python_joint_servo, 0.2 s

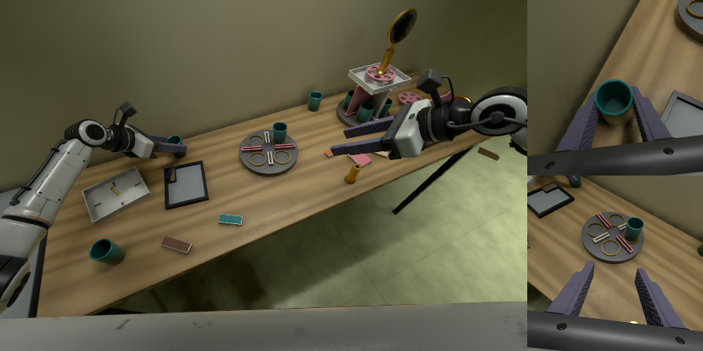R joints 53 72 -60 114 -89 44 -18, 510 -208 184, 45 57 -68, 78 -62 0, 62. L joints 33 34 -23 71 65 -57 143, 650 270 39, 56 -43 -71, -61 -79 0, 46. Torso joints 383. Base. Camera 143 -2 561, 58 -2 -81, -3 -100 0
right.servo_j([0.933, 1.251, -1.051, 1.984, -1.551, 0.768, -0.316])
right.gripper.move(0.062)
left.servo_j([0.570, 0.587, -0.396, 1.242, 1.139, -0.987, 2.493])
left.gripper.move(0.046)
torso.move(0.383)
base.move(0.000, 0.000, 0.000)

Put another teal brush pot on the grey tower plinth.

left.gripper.move(0.036)
